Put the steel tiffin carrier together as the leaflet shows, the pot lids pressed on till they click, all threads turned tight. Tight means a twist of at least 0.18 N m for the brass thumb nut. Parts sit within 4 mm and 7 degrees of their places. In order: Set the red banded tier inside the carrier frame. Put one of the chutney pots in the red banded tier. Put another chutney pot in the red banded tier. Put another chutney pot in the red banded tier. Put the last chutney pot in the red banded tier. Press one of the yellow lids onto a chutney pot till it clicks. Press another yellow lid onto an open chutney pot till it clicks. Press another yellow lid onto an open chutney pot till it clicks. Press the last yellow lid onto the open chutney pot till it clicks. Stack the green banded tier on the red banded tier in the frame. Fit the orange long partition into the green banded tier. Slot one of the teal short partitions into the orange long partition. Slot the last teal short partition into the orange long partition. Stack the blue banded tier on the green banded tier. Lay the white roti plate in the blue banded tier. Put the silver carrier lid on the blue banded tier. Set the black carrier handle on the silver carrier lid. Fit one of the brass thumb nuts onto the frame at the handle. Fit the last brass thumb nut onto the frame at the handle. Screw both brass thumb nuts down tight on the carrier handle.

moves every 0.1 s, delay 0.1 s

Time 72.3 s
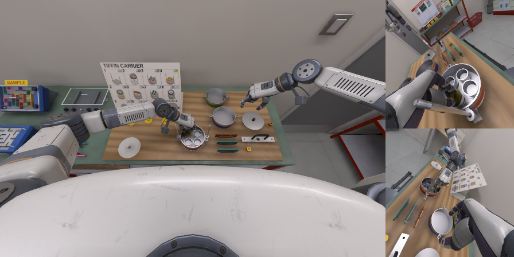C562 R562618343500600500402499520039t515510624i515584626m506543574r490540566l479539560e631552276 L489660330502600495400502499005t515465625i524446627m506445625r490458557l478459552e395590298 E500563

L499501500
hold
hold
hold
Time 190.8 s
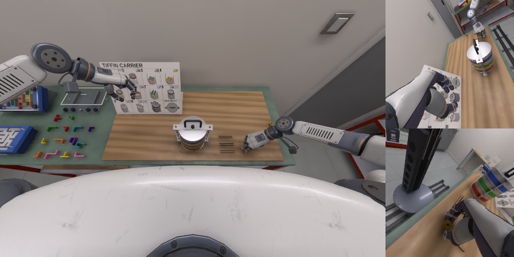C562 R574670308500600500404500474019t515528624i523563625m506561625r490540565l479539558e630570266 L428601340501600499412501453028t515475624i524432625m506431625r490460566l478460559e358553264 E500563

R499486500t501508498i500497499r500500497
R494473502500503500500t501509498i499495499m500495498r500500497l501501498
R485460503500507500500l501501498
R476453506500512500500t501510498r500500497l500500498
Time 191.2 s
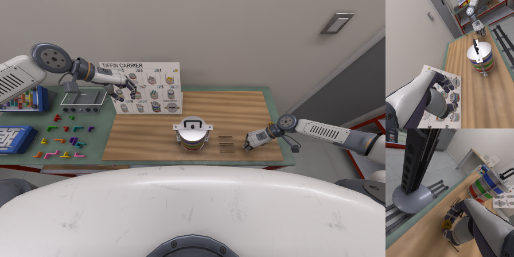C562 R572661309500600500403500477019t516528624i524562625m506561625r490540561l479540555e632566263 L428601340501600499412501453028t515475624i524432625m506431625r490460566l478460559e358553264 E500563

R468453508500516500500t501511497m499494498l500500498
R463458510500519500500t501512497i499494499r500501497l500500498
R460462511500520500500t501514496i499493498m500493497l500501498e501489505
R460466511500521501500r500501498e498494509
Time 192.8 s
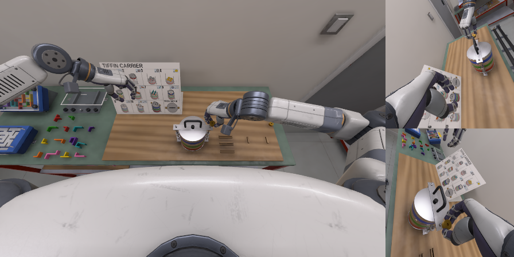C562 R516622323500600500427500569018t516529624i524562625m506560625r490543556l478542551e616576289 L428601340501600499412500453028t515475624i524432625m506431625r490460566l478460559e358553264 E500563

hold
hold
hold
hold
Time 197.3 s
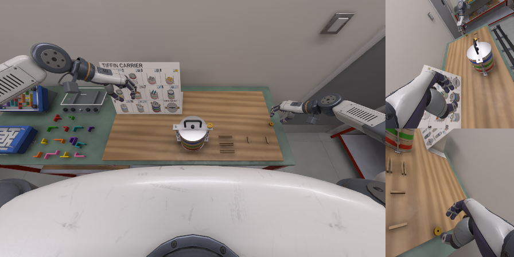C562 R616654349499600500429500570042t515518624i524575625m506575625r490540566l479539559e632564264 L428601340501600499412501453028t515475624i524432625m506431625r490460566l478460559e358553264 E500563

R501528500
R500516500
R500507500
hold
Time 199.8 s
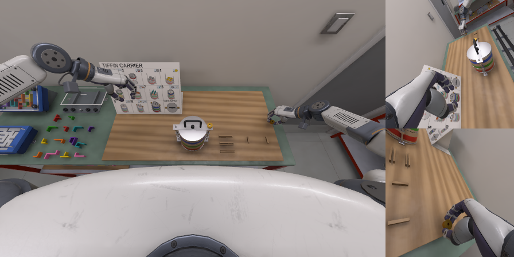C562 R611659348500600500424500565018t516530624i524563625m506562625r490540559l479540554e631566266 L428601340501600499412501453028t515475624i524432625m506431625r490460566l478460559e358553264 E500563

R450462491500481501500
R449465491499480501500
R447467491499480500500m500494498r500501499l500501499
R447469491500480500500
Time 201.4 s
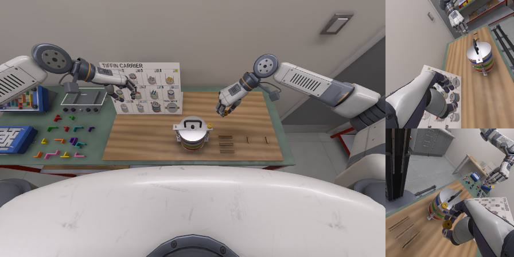C562 R529616333500600500406500465017t516530624i524562625m506562625r490542556l478542551e615565296 L428601340501600499412500453028t515475624i524432625m506431625r490460566l478460559e358553264 E500563

R442486489500479500500e452502540
R442487490500479501500e448501537
R442491489500479501500e444501534
R442494490500478501500e439499531
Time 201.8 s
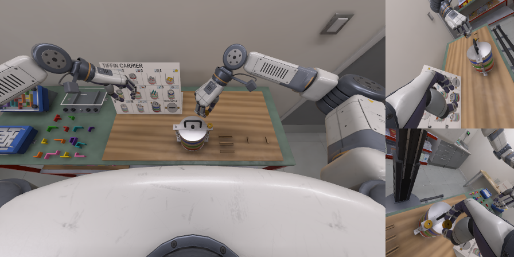C562 R507610329500600500421500439017t516530624i524562625m506562625r490542556l478542551e596565311 L428601340501600499412500453028t515475624i524432625m506431625r490460566l478460559e358553265 E500563

R444500490500479500500
R446507490500480500500
R455516491500484500500
R467525494500488500500
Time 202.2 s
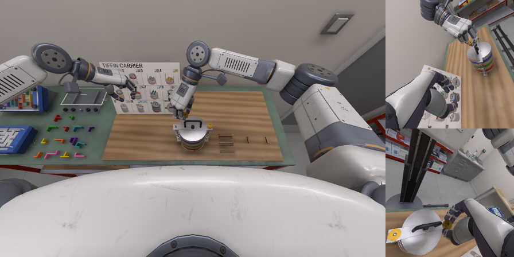C562 R482611324500600499444500417017t516530624i524562625m506562625r490542556l478542551e567567322 L428601340501600499412500453028t515475624i524432625m506431625r490460566l478460559e358553264 E500563

R481529497500493500500
R492530498500497501500
R498522500501499501500
R501512500
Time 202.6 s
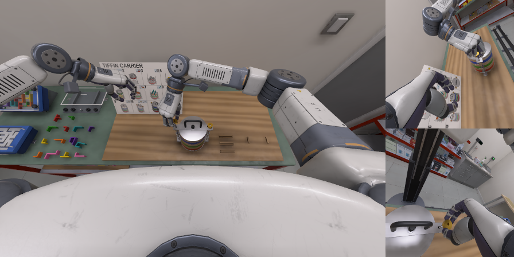C562 R475620323500600499451500413017t516530624i524562625m506562625r490542556l478542551e561571322 L428601340501600499412501453028t515475624i524432625m506431625r490460566l478460559e358553264 E500563

hold
hold
hold
R500501500499500500500
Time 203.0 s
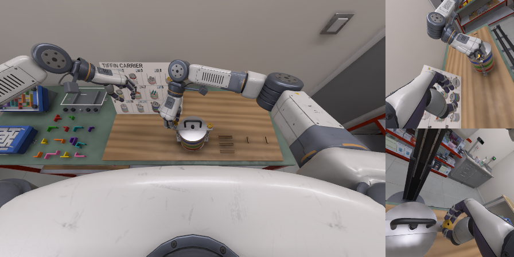C562 R475623323500600500451500413017t516530624i524562625m506562625r490542556l478542551e561573322 L428601340501600499412501453028t515475624i524432625m506431625r490460566l478460559e358553264 E500563

R500503500t500512497r499501500
R499505500498500500500e498500500
R499506500
R500507500
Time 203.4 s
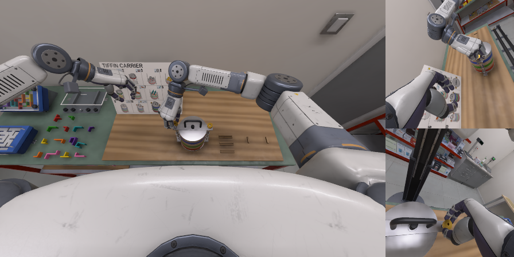C562 R475625323500600498451498413017t515530624i524562625m506562625r490543556l478542551e560573322 L428601340501600499412501453028t515475624i524432625m506431625r490460566l478460559e358553264 E500563

R500498500
hold
hold
hold
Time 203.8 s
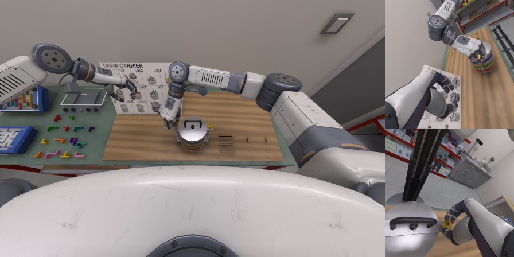C562 R475625323500600498451498413017t515530624i524562625m506562625r489543556l478542551e560573322 L428601340501600499412501453028t515475624i524432625m506431625r490460566l478460559e358553264 E500563

hold
hold
hold
R500501500
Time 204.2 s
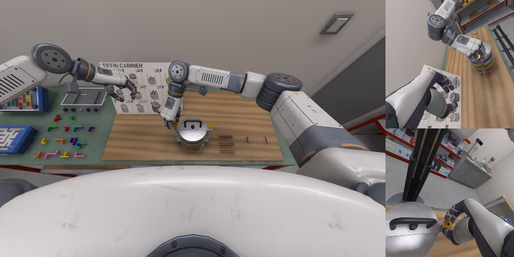C562 R475625323500600498451498413017t515530624i524562625m506562625r489543556l478542551e560573322 L428601340501600499412501453028t515475624i524432625m506431625r490460566l478460559e358553264 E500563

R500502500
R500503500
hold
R500502500
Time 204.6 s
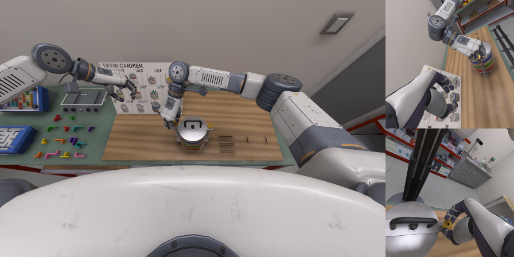C562 R475625323500600498451498413017t515530624i524562625m506562625r489543556l478542551e560573321 L428601340501600499412501453028t515475624i524432625m506431625r490460566l478460559e358553264 E500563

R500502500
R500502500
R500502500
R500502500
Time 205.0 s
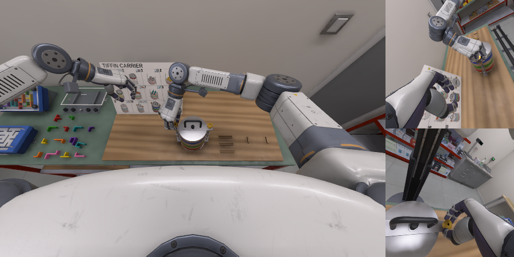C562 R475626323500600498451498413017t515530624i524562625m506562625r489543556l478542551e560574321 L428601340501600499412501453028t515475624i524432625m506431625r490460566l478460559e358553264 E500563

R500502500
R500502500
R500502500
R500502500
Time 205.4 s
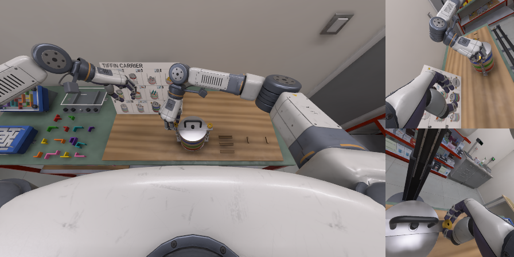C562 R475627323500600498451498413017t515530624i524562625m506562625r489543556l478542551e560574321 L428601340501600499412501453028t515475624i524432625m506431625r490460566l478460559e358553264 E500563

R500502501
R500502501
R500502501i498492497
hold
R500502501
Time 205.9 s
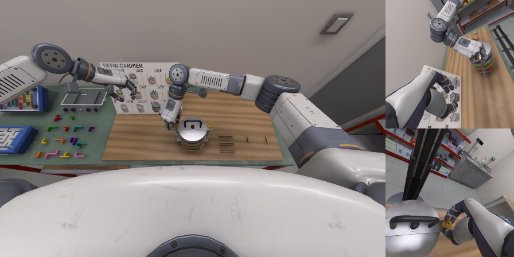C562 R475628323500600498452498413017t515530624i524562625m506562625r489543556l478542551e560575321 L428601340501600499412501453028t515475624i524432625m506431625r490460566l478460559e358553265 E500563

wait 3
R500502500
hold
hold
R500501501
R501500501
R501500500
R500500500
R499499500
R499499501
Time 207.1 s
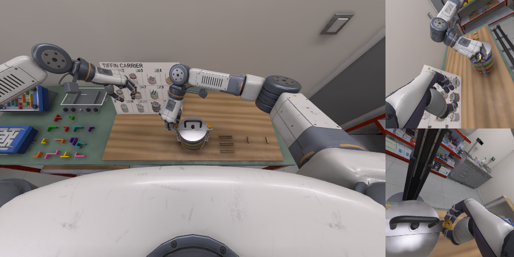C562 R475628323500600498451498413017t515530624i524562625m506562625r489543556l478542551e560575321 L428601340501600499412501453028t515475624i524432625m506431625r490460566l478460559e358553264 E500563

R499500500
R499501500
R500502501
R500503501
hold
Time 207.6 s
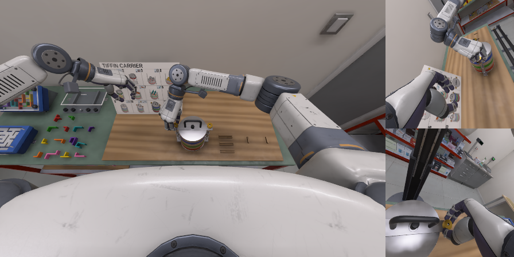C562 R475628323500600498452498413017t515530624i524562625m506561625r489543556l478542551e560575321 L428601340501600499412501453028t515475624i524432625m506431625r490460566l478460559e358553265 E500563

R500504501
R500503501
hold
R500502500
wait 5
R500501500
hold
R500502500
hold
R499501501
R499500502
R500500502
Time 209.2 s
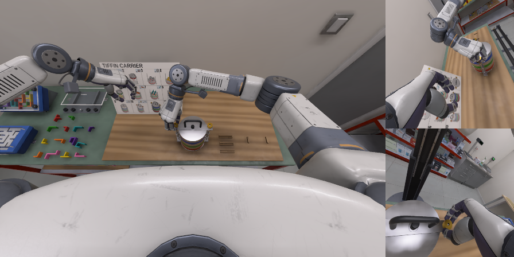C562 R475628323500600498451498413017t515530624i524562625m506561625r489543556l478542551e560575321 L428601340501600499412501453028t515475624i524432625m506431625r490460566l478460559e358553265 E500563

hold
R500499502
R500499501
R500501501
hold
R500502501
R500503501
hold
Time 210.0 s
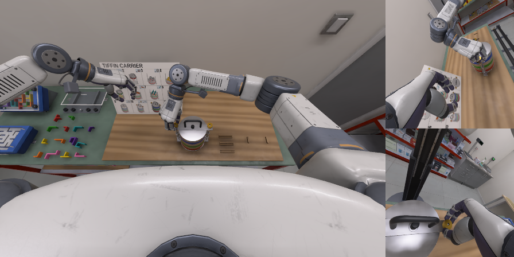C562 R475628323500600498451498413017t515530624i524562625m506562625r489543556l478542551e560575321 L428601340501600499412501453028t515475624i524432625m506431625r490460566l478460559e358553265 E500563

R501502502
R502501502
R501500500
R500501500
hold
R500502500
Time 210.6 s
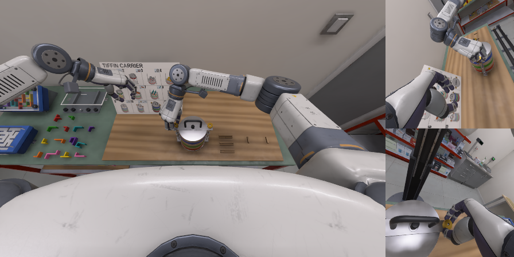C562 R475628323500600498451498413017t515530624i524562625m506562625r489543556l478542551e560575321 L428601340501600499412501453028t515475624i524432625m506431625r490460566l478460559e358553264 E500563

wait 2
R501501499
R501501498
R501500498
R500499499
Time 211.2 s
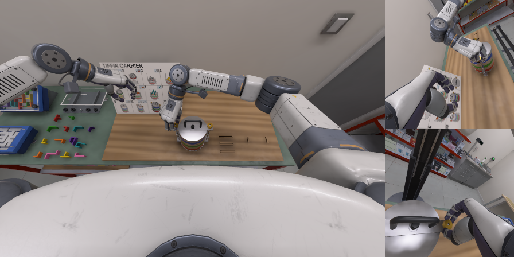C562 R476628322500600498451498413017t515530624i524562625m506562625r489543556l478542551e561575321 L428601340501600499412501453028t515475624i524432625m506431625r490460566l478460559e358553264 E500563

Rt502512497i498493498
R499500499
R500501499
R500502499
R500503500
R499502499
hold
R499500499
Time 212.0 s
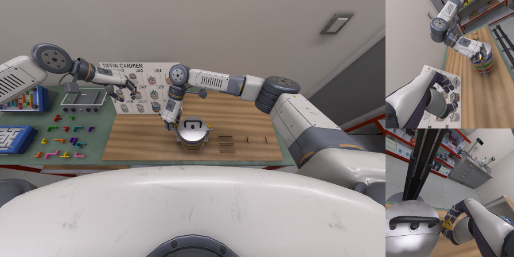C562 R475628322500600498451498413017t515529624i523561625m506561625r489543556l478542551e560575321 L428601340501600499412501453028t515475624i524432625m506431625r490460566l478460559e358553265 E500563

R499500500
hold
R499501500
R499502500
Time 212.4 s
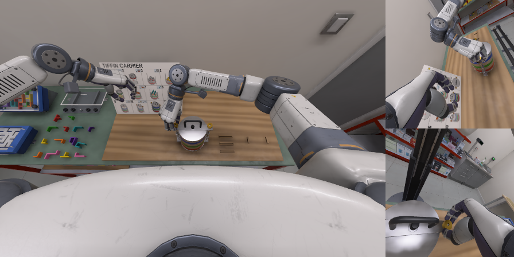C562 R475628322500600498452498413017t515529624i523561625m506561625r489543556l478542551e560575321 L428601340501600499412501453028t515475624i524432625m506431625r490460566l478460559e358553264 E500563

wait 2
R498501500
R498500501
R499501501
hold
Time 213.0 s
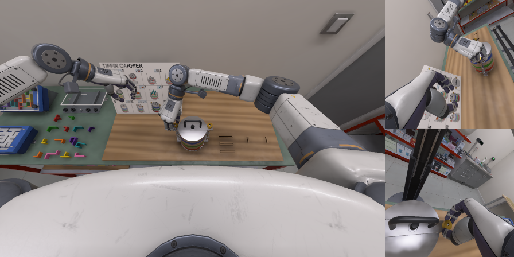C562 R475628322500600498452498413017t516529624i523562625m506561625r489543556l478542551e559575321 L428601340501600499412500453028t515475624i524432625m506431625r490460566l478460559e358553264 E500563

R500501501
R500502501t500514496
hold
R499501503
R499500502
R500501501
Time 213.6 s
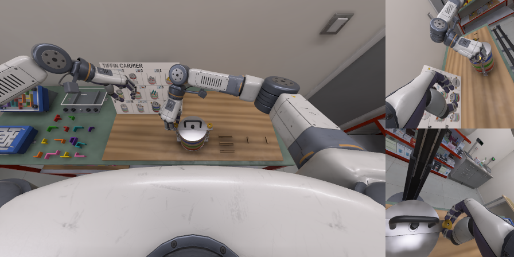C562 R475628323500600498452498413017t516530624i524562625m506561625r489543556l478542551e559575321 L428601340501600499412501453028t515475624i524432625m506431625r490460566l478460559e358553265 E500563

hold
hold
R500502500
R500502501
R500501502t499512497
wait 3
R501502501
hold
R501502502
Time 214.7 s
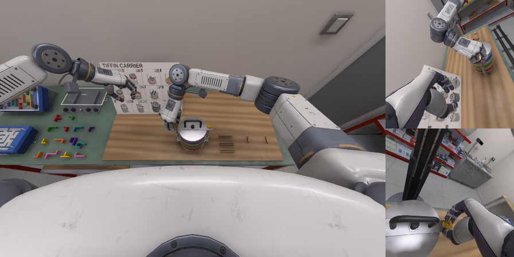C562 R475628323500600498451498413017t515530624i523562625m506561625r489543556l478542551e560576321 L428601340501600499412501453028t515475624i524432625m506431625r490460566l478460559e358553265 E500563

R501500502
hold
R501501501
R501502501
R501503501
hold
R501502502
R502501502
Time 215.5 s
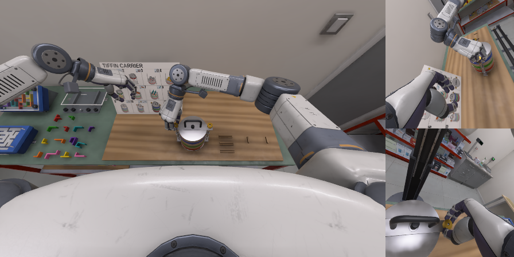C562 R475628323500600498451498413017t515530624i523562625m506562625r489543556l478542551e560576321 L428601340501600500412501453028t515475624i524432625m506431625r490460566l478460559e358553265 E500563

R502501501
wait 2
R501502500
R501503500
R502502501
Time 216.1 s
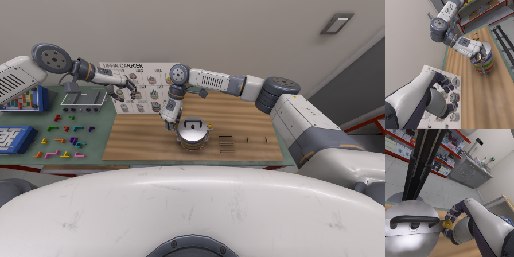C562 R476628323500600498451498413017t515530624i523562625m506562625r489543556l478542551e560576321 L428601340501600499412501453028t515475624i524432625m506431625r490460566l478460559e358553265 E500563

R502501500
hold
R501501500
hold
R501502500
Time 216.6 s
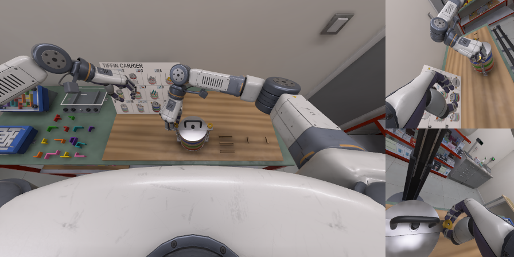C562 R476628323500600498451498413017t514530624i523562625m506562625r489543556l478542551e560576321 L428601340501600499412501453028t515475624i524432625m506431625r490460566l478460559e358553264 E500563

hold
R502501499
R502501500
hold
R501501500
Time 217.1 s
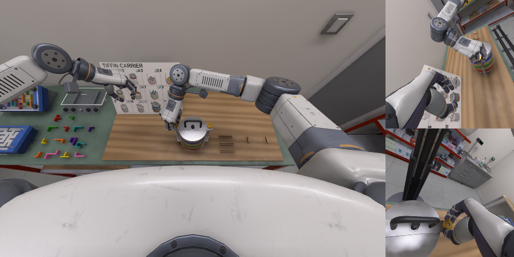C562 R476628322500600498451498413017t514530624i523562625m506562625r489543556l478542551e561576321 L428601340501600499412501453028t515475624i524432625m506431625r490460566l478460559e358553264 E500563

R501502500
hold
hold
R501501499
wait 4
R500501499t502512496i499493498
hold
R501499498
